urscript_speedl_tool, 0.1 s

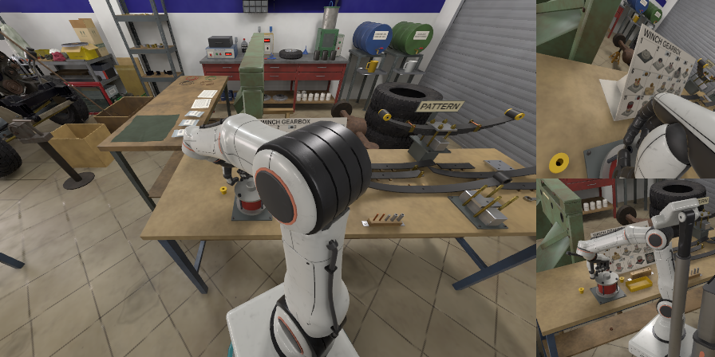R -117 542 563, 0 100 0, 70 0 71, 0, tips 26 51 154, 26 83 156, 9 62 105, -14 57 94, -30 55 85. Base. Camera 650, 0 69 73, 100 0 0

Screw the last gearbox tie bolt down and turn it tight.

speedl(in_tool([-0.051, -0.016, -0.002, 0.00, 0.00, 0.00]), a=5)
rq_move(254)
set_thumb([-0.018, -0.012, 0.003])
set_index([0.000, 0.000, 0.000])
set_middle([0.000, 0.000, 0.000])
set_ring([0.000, 0.000, 0.000])
set_little([0.000, 0.000, 0.000])
set_base([0.000, 0.000, 0.00])
